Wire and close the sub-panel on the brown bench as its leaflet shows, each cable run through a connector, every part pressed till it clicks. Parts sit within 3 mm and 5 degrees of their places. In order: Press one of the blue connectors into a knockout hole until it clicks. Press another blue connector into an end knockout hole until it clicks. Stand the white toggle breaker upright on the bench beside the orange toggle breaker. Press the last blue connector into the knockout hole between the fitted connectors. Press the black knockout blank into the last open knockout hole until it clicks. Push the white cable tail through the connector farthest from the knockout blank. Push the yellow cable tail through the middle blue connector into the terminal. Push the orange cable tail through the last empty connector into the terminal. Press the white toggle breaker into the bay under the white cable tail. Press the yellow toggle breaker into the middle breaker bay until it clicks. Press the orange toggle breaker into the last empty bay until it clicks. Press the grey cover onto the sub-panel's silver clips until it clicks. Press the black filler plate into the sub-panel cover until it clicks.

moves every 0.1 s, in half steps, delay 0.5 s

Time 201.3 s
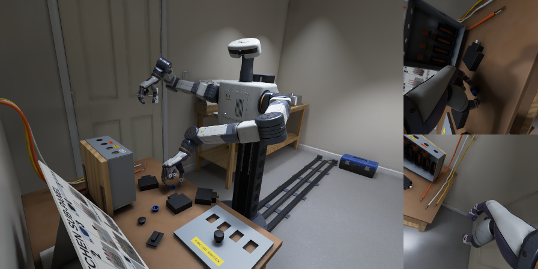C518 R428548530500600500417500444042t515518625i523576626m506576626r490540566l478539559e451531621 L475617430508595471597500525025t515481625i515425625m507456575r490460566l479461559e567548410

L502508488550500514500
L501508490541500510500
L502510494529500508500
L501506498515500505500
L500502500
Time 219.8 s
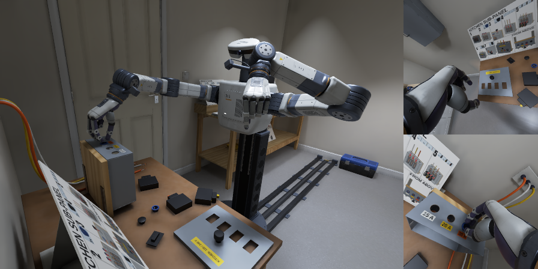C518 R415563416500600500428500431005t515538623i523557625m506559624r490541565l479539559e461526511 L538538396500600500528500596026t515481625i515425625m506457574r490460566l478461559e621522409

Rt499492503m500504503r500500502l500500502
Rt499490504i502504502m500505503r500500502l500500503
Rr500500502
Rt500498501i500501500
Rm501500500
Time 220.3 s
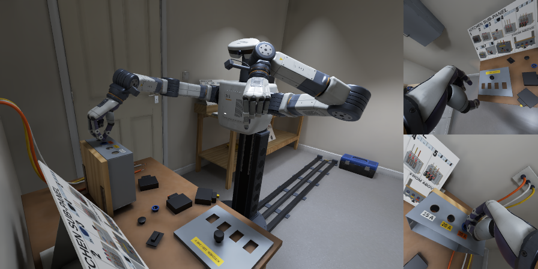C518 R415563416500600500428500431000t515546620i523553624m506552622r490540563l479539556e461526511 L538538396500600500528500596026t515481625i515425625m506457574r490460566l478461559e621522409

R500504500
R500510500
R500518500
R500522500
R500526500
R500532500
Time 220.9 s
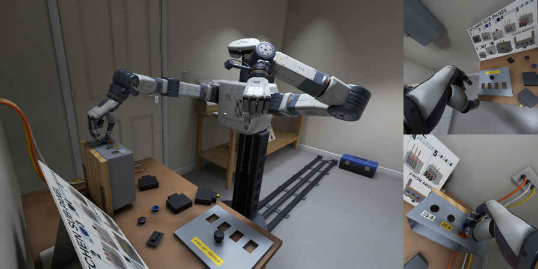C518 R415563416500600500428500431005t515537624i524557625m507557625r490540566l479539559e461526511 L538538396500600500528500596026t515481625i515425625m506457574r490460566l478461559e621522409

R500538500i500501501m499501501
R500540500
hold
hold
R500512500t501493500i500509501m500509501
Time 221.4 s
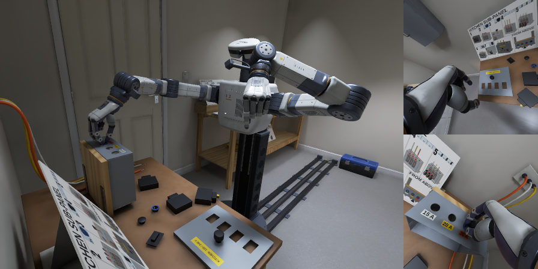C518 R415565417498600499428498431004t515537624i524556625m507556625r490540566l479539559e459527512 L538538397500600500528500596026t515481625i515425625m506457574r490460566l478461559e621522409

R500486500t501485500i501517501m500517501
R498458499t501487500i500518500m500518500
R498436499t500493500i500510500m500508500
R504450501t500499500i500500499m501499500
Ri500496500
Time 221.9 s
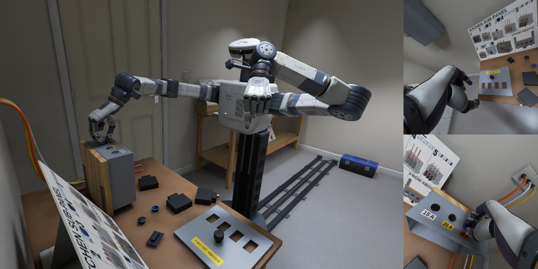C518 R416565417498600499428498431007t515535624i523557625m506558625r490540566l479539559e459527512 L538538397500600500528500596026t515481625i515425625m506457574r490460566l478461559e621522409

Rm500497500
hold
hold
hold
hold
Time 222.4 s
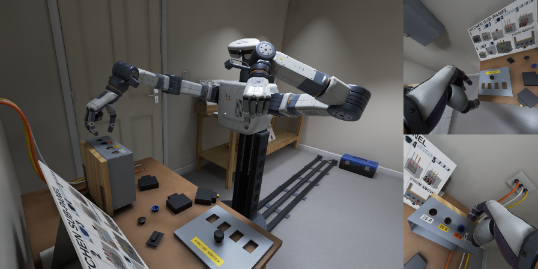C518 R416555417499600500428500431032t515524624i524571625m507571625r490540566l479539559e463522509 L538538397500600500528500596026t515481625i515425625m506457574r490460566l478461559e621522409

R502498501
hold
hold
hold
B500500501
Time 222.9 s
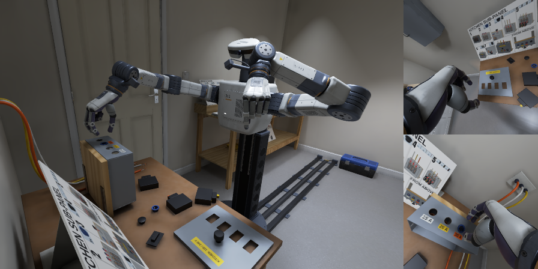C518 R416556417500600500428500431031t515524624i524570625m506570625r490540566l479539559e463522509 L538538396500600500528500596026t515481625i515425625m506457574r490460566l478461559e621522409

B500500509
B500500524
B500500543
B500500558
B500500567
R502500501500500500500 B500500571
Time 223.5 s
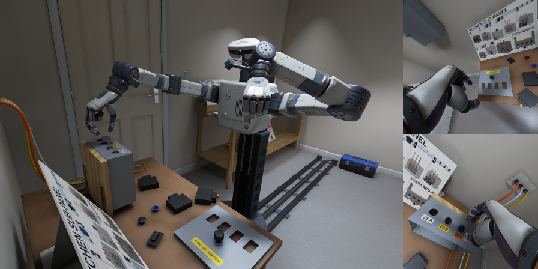C518 R416556416500600500428500431031t515524624i524570625m506570625r490540566l479539559e463522509 L539538396500600500527500596026t515481625i515425625m506457574r490460566l478461559e622522410

R497500501 B500500569
R497500501 B500500562
B500500551
B500500535
B500501518
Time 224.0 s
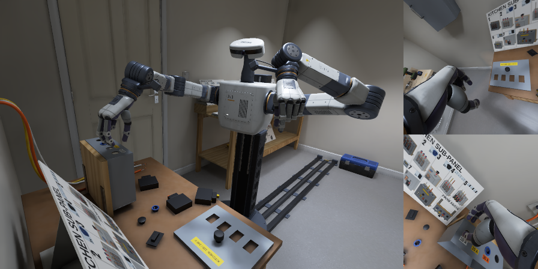C518 R445556387500600500444500417031t515524624i524570625m506570625r490540566l479539559e472522488 L569538392500600500508500600026t515481625i515425625m506457574r490460566l478461559e648522423

hold
hold
hold
hold
hold
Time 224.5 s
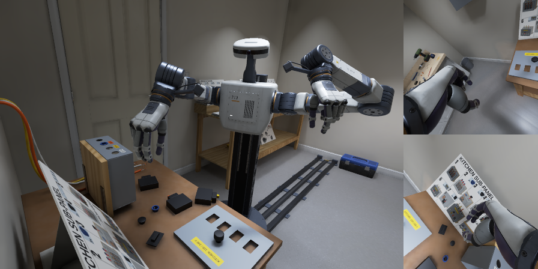C518 R472556369499600500457500410031t515524624i524570625m506570625r490540566l479539559e483522472 L593538394500600500492500600026t515481625i515425625m506457574r490460566l478461559e666522436

R499522510500498500500t500496500i500504500m500504500
R494548523500496500500t500494500i500506500m500506500
R486578540500494500500
R485592548500492500500
R487604555501490498500
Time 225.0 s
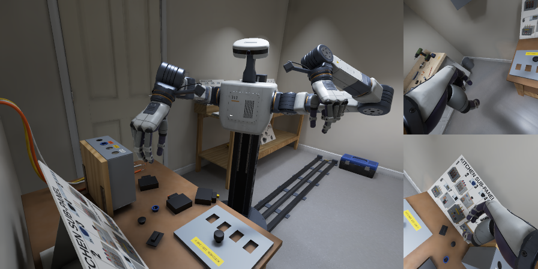C518 R471556369500600500457500410031t515524624i524570625m506570625r490540566l479539559e482522473 L592538394500600500492500600026t515481625i515425625m506457574r490460566l478461559e666522436

R489604554501490498500
R488602551501492498500
R488604553500492500500
R486604552500490500500
R488600551500490500500
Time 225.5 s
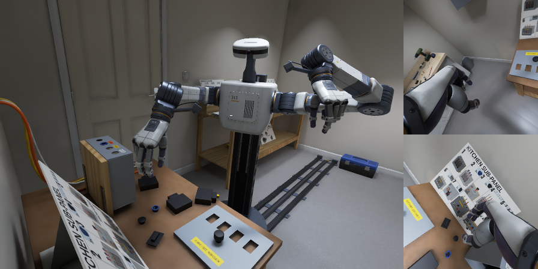C518 R469575378499600500462500407042t515518624i524576625m506575625r490540566l479539559e462531483 L592538394500600500492500600026t515481625i515425625m506457574r490460566l478461559e666522436

R490580541501494498500
R494558530501496498500
R497528516
hold
hold
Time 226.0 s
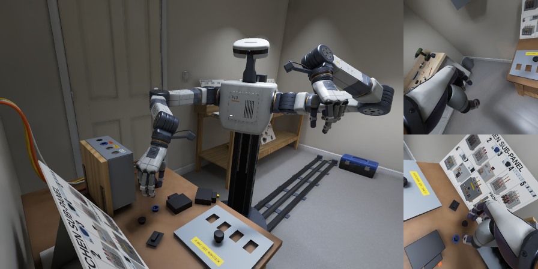C518 R466600392499600500470500405042t515518624i524576625m506576625r490540566l479539559e449542494 L593538394500600500492500600026t515481625i515425625m506457574r490460566l478461559e666522436

hold
hold
hold
R496500499
hold
hold
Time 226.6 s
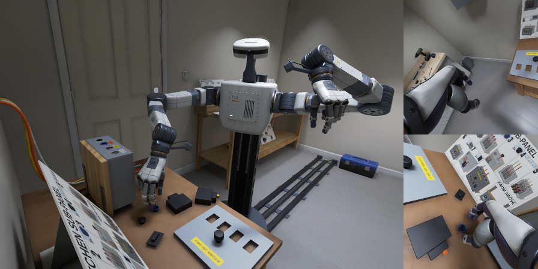C518 R465608396500600500472500404042t515518624i524576625m506576625r490540566l479539559e447546498 L593538394500600500492500600026t515481625i515425625m506457574r490460566l478461559e666522436

hold
R500512500
R500524500
R500536500
R499538497
R499536497
R500532500
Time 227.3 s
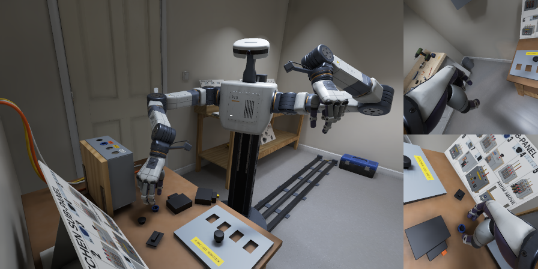C518 R465609396500600500472500404042t515518624i524576625m506576625r490540566l479539559e447546498 L593538394500600500492500600026t515481625i515425625m506457574r490460566l478461559e666522436

R502522501
R500514500
R500508500
hold
hold
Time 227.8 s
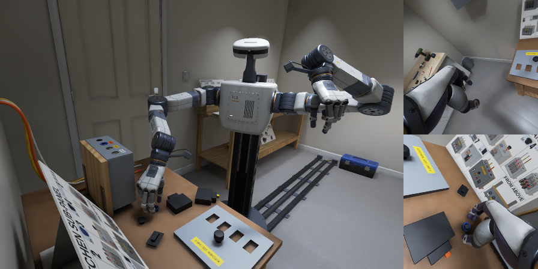C518 R464618395500600500472500404042t515518624i524576625m506576625r490540566l479539559e448550497 L593538394500600500492500600026t515481625i515425625m506457574r490460566l478461559e666522436

R499498502t500505500i500495500m500495500
R499494502
Rt500505500i500495500m500495500
Rt500504500i500495500m500495500
Rt500504500i500495500m500495500
Ri500495500m500495500
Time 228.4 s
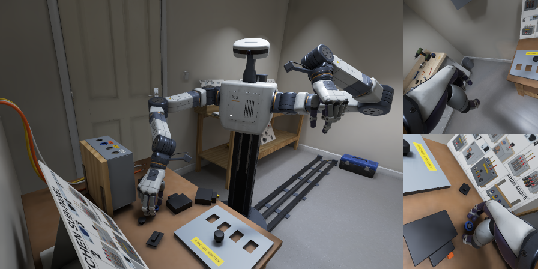C518 R465619395500600500472500404040t515519624i524575625m506575625r490540566l479539559e448551497 L593538394500600500492500600026t515481625i515425625m506457574r490460566l478461559e666522436

Rt499504500i500495500m500495500
Rt499504500i500495500m500495500
Rt500499500i500495500m500495500
Rt501503499i500499499m500499499r500500499
Rt501507498i499499499m500499498r500500497l500500498
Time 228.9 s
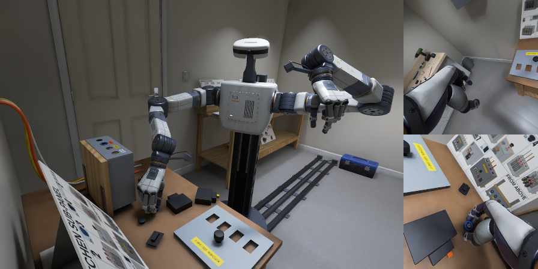C518 R464618396500600500472500404025t516526624i524566625m506566625r490540566l479539559e448551497 L593538394500600500492500600026t515481625i515425625m506457574r490460566l478461559e666522436

hold
Rt500508499i500497500m500497500r500500497l501500497
Rt500506499i500496499r500500497
Rm500496499r500500497l501500498
Rl500501498
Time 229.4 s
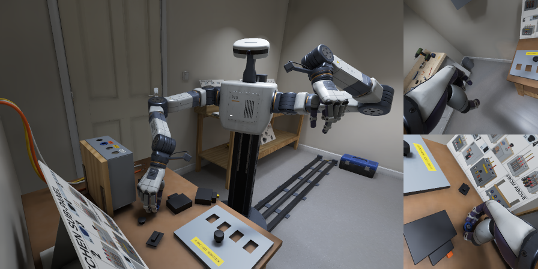C518 R464618396500600500472500404022t515526624i524563625m506563625r490540565l479539559e448551497 L593538394500600500492500600026t515481625i515425625m506457574r490460566l478461559e666522436

hold
Rr499501499l500501499
hold
hold
R500476500r500501499l500500499
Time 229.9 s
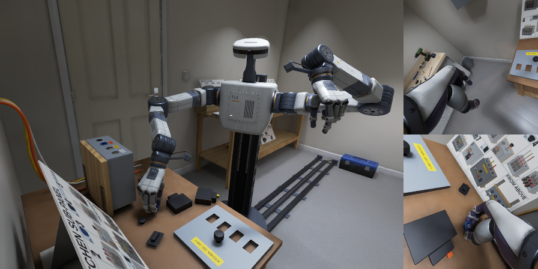C518 R464618396500600500472500404020t515527624i524563625m506563625r490540561l479540555e448551497 L593538394500600500492500600026t515481625i515425625m506457574r490460566l478461559e666522436

R501448503
R507416509
R515404518500502500500
R519392524500504500500
R520394526502506501500
R518392526
R520392526500504500500
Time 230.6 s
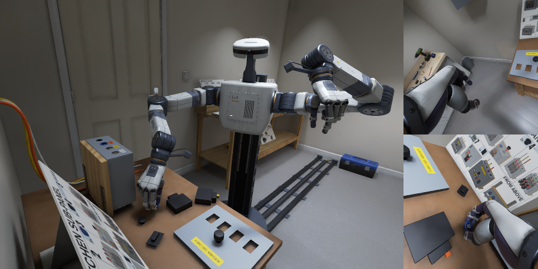C518 R465612396500600500472500404020t515527624i524563625m506563625r490541559l478541553e446546498 L593538394500600500492500600026t515481625i515425625m506457574r490460566l478461559e666522436

R518394526500504500500
R518394526500506500500
R512392526503506499500
R501396526503508499500
R470418519502512501500
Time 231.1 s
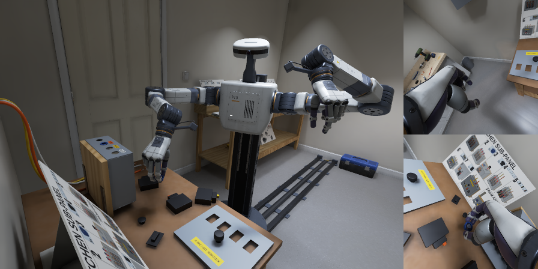C518 R469585402500600500468500405020t515527624i524563625m506563625r490541559l478541553e443533502 L593538394500600500492500600026t515481625i515425625m506457574r490460566l478461559e666522436

R438446512500516500500
R410478496500516500500
R397502478500512500500
R393516466502510501500t502507499
R395518461500510500500
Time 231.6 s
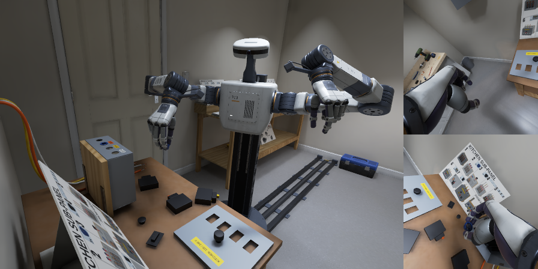C518 R472559409500600500463500407020t515527624i524563625m506563625r490541559l478541553e443522506 L593538394500600500492500600026t515481625i515425625m506457574r490460566l478461559e666522436

R400518458500508500500
R408520461499508502500
R439522474
R471524487
R493516495t499506498
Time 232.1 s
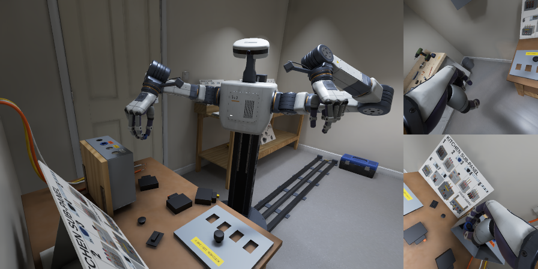C518 R448555405500600501452501412020t516527624i524563625m506563625r490541559l478541553e442523506 L592538394500600500492500600026t515481625i515425625m506457574r490460566l478461559e666522436

hold
hold
R500500500
hold
R500504500
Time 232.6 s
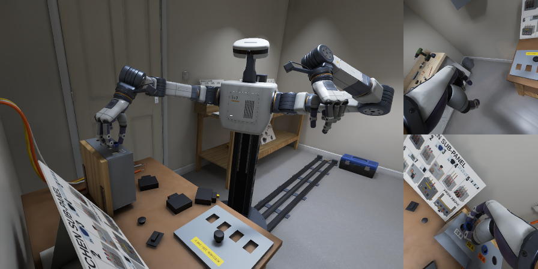C518 R432561398500600501448501414020t516527625i524563625m506563625r490541559l478541553e445526501 L593538394500600500492500600026t515481625i515425625m506457574r490460566l478461559e666522436

R500510500
R500516500
R500518500
R500516500
R500512500
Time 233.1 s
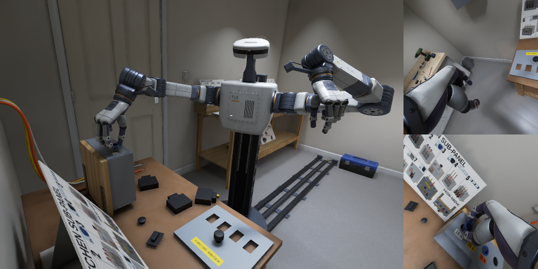C518 R432561398500600500448500414021t515527624i524563625m506563625r490541559l478541553e445526502 L593538394500600500492500600026t515481625i515425625m506457574r490460566l478461559e666522436

R500508500
hold
hold
hold
Rt501503500i500499500m500498500
